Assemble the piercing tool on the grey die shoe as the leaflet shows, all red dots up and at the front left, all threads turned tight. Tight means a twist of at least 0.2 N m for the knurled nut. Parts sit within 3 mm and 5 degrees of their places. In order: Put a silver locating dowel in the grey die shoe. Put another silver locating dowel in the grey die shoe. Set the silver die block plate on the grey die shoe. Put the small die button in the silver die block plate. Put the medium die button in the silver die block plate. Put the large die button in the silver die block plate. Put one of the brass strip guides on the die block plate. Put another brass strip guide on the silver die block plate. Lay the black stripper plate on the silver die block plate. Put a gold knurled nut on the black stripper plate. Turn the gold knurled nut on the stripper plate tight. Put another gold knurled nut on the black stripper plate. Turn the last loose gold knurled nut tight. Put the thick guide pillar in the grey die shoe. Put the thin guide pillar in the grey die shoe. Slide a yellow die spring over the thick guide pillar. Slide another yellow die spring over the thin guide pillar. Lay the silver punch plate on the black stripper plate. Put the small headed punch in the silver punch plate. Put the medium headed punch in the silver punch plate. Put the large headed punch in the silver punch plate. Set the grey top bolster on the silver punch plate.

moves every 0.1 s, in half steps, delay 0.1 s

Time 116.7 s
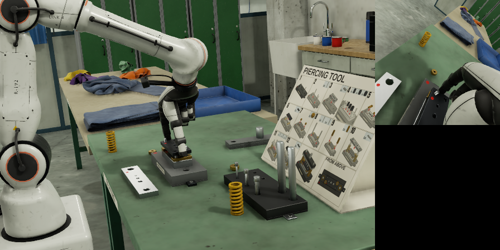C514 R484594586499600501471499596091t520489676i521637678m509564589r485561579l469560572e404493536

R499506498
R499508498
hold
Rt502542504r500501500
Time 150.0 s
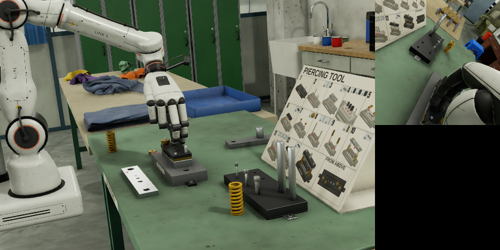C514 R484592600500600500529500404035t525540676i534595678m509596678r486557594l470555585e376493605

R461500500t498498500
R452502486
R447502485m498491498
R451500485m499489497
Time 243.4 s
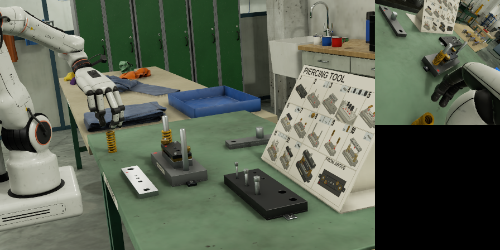C514 R428589648503600497566495425058t521527676i534606678m509606677r486557593l469556584e364497580

hold
hold
R499510498t500502500i500498500m500498500
R499522498503500501500t500504500i500495500m500496500
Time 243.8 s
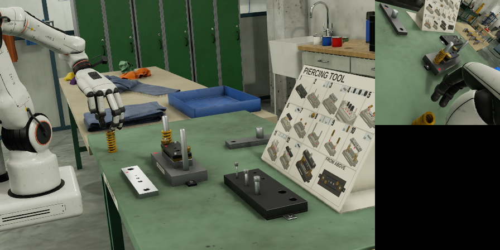C514 R428590648502600497566496425058t521527676i534606678m509606677r486557593l469556584e364497579

R499530498t500504500
R501530497t500504500i500495500m500496500
R500524500t500503500i500495500m500496500
R499518498t500503500i500495500
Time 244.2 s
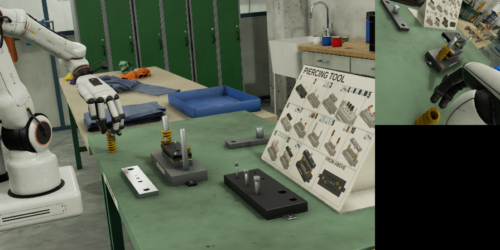C514 R427596648502600498566497425049t521531676i534601678m509601677r486557593l469556584e364497581

R501510497t500503500i500495500m500496500
Rt500503500i500495500m500496500
R500500500t500504500i500495500
Rt500504500i500495500m500496500
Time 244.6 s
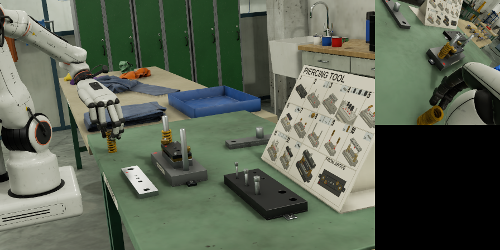C514 R427598648502600498566497425039t521534676i534594678m509596677r486557593l469556584e364496582

Rt500504500i500495500m500496500
Rt500504500i500495500
Rt500504500i499500500m500496500
Rt500504500i500502500m500496501
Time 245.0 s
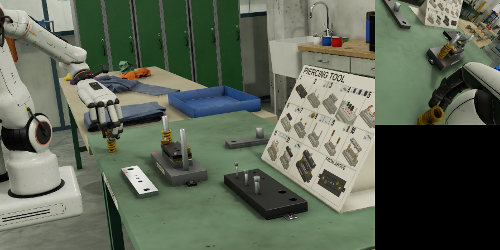C514 R427599648502600498566497425029t521539676i534588678m509592677r486557593l469556584e364496582

Rt500504500i500502500m500496501
Rt500504500m500495500
Rt500501500i500499500m500499499
Rt500505499i499496499m500497498r500500499l501500499
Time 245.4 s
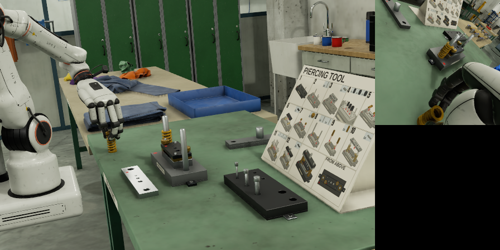C514 R427598648502600498566497425025t522543677i534590678m509588679r486557593l469556584e364496582

Rt500511497i499494498m500494497r500500496l501501496
R502494499t501513496i499494498m500493497
R503482498t501510497i499496499m500495498r500500496l501501496
R508466493t501510497i499495499m500494498r500500496l501501497
R522452482r500501496l501501497
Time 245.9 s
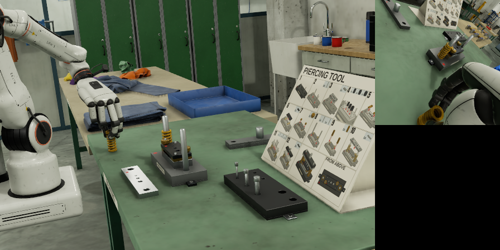C514 R428597648502600498566497425022t522544676i533588678m509588678r486557589l470557580e364496581

R540444469500498500500t500511498i499494499m500493498r500501496l500501497
R554444458t501513497i499493498r500501496l500501497
R565442449499496498500t501515496m499492497r499501496l500501497
R569442447499496498500r499501496l500501497
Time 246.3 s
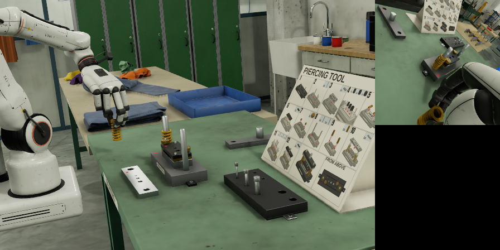C514 R435586642501600499567498426022t522544676i533588678m509587678r486558584l470558576e357499577

R569442447499496498500l500501497
R570440446498496497500r500502498
R568444443498496497500
R568446438498494497500
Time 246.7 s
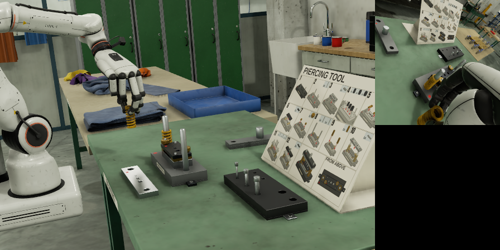C514 R450573631501600500569499428022t522544676i533588678m508587678r486559580l469560573e348500580

R566450435498492497500
R564454432497490495500
R563460425497490495500
R559466419498486497500
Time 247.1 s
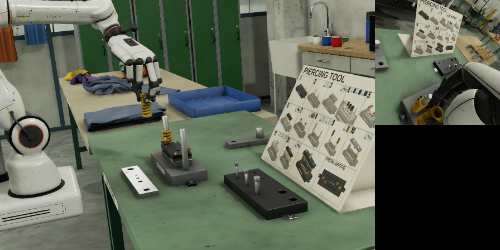C514 R465562616500600500574499433022t522544676i533588678m508587678r486560580l469560572e343499590

R554472414498484497500
R549480410499482494500
R547486407499480494500
R542492403498478497500
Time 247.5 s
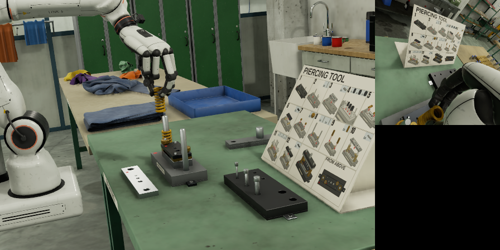C514 R477556598501600500582500442022t522544676i533588678m508587678r486560580l469560572e343498601

R539496402498478497500
R538500400497478495500
R536500404497478495500
R530506422498482497500
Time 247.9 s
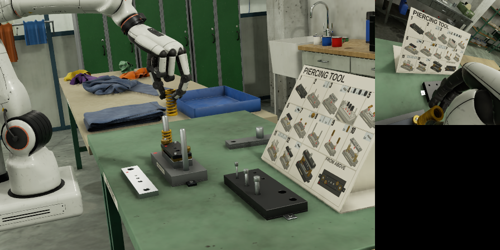C514 R486556577501600500591499458022t522544676i533588678m508587678r486560580l469560572e352496609

R522514440498488497500
R511520468498494497500
R503520489
R500512500
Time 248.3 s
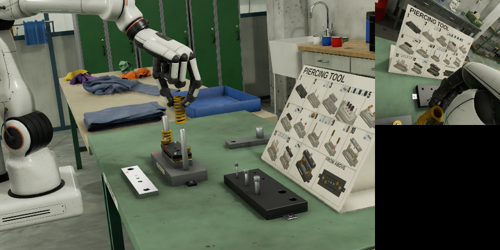C514 R491558563502600500595498468022t522544676i533588678m508587678r486560580l469560572e361494610

hold
R500498500
hold
R500500500
R499504503
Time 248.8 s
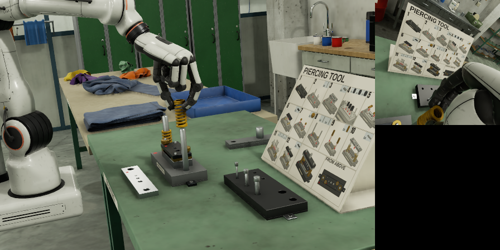C514 R491560563503600500595497468022t522544676i533588678m508587678r486560580l469560572e361494610

R499506505499500498500
R499506503
R498506501
R498508501
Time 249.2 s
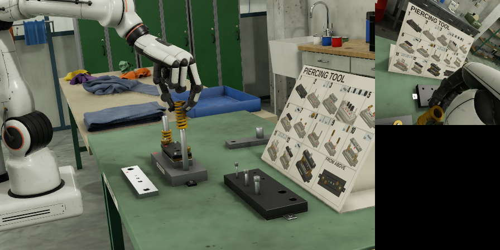C514 R491561564504600499595496468022t522544676i533588678m508587678r486560580l469560572e360494610

R500508500t500515496r499501499
R500508500
R500508500
hold
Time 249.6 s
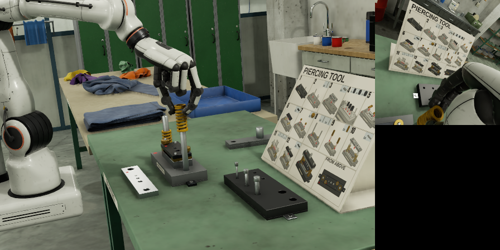C514 R491564564503600499595496468022t521545676i533588678m508587678r485561579l469560572e360494610

hold
hold
R498516501
R498536501
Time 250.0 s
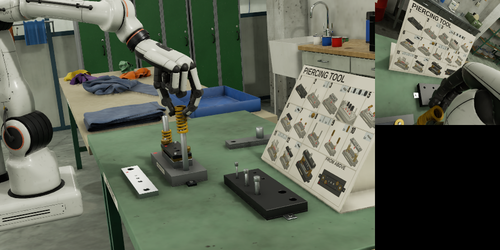C514 R491565564504600499595496468022t521545676i533588678m508587678r485561579l469560572e360494610

R500550500
R500552500
R500556500
R499556498500500500500
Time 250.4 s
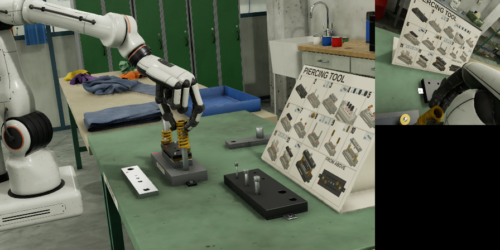C514 R491576564503600499595497468022t521545676i533588678m508587678r485561579l469560572e362494609

R499556498
R498554501
R498544501
R498530501500502500500
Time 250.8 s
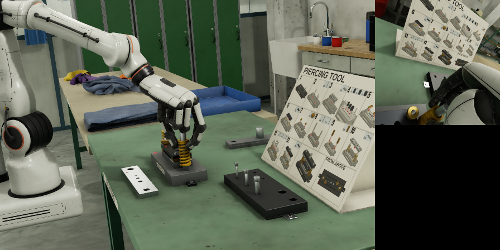C514 R491589564503600500595497468022t521545676i533588678m508587678r485561579l469560572e365493608

R500514500
R500504500500500500500
hold
hold
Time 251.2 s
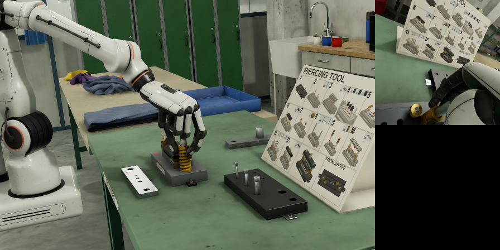C514 R491591564503600500594497467022t521544676i533587678m508587678r485561579l469560572e366493607

Rt501511497i499495499m500494498
R498500501t500504499i500498499m500498499
R498498501t500499500i500501500m500501500
Rt500499500i500501500m500501500
R500496500t500498500i500502500m500502500
R500494500t500498500i500502500m500502500
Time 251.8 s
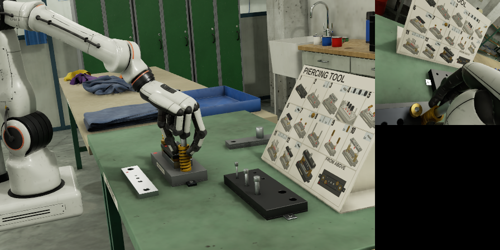C514 R491591564503600500594497467025t521543676i534589678m508589678r485561579l469560572e366493607

R499484498t500494500i500506500m500507500r500499502l500499502
R499472498t500490500i500511500m500511500
R500454500t500486500i500515500m500515500r500497508l501497507
R498438501500498500500r500498506l501498504
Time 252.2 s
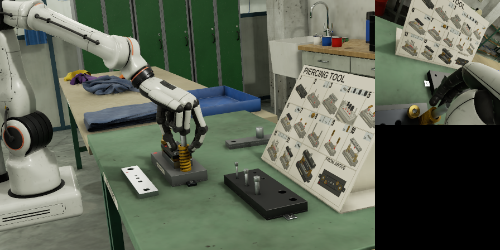C514 R491588564503600500594497467038t521537676i534596678m508596678r485560581l468559574e365493608

R491420501500494500500l501498507
R478414499501488502500r500500503l501499506
R458434500501476502500t501499500r500500503l501499506
R438462502499464503500r500500503l501500503
